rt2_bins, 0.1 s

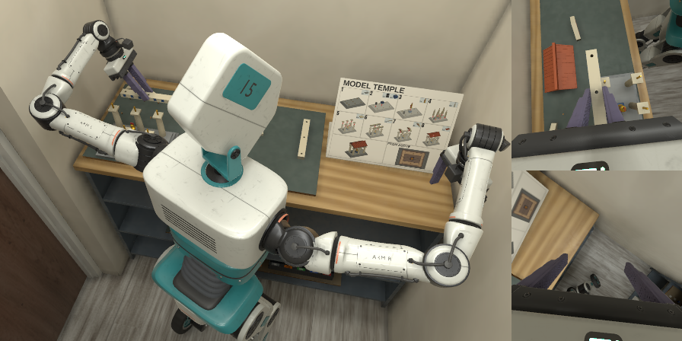R 441 -492 1119, 7 -6 -100, -64 -76 0, 128. L 294 525 1077, 18 -40 -90, -91 -41 0, 26. Base. Camera -369 -391 2030, 51 34 -79, 57 -82 2

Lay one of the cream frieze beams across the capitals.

0 128 128 128 128 128 128 0 119 136 124 128 128 128 227 128 128 128
